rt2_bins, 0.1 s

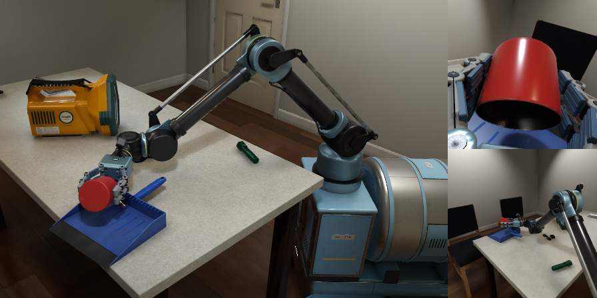R 1057 520 110, 13 99 -4, 99 -13 0, 84. Camera 743 1475 770, -2 -88 -47, -100 0 4

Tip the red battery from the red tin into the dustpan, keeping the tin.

0 127 128 130 121 129 130 97
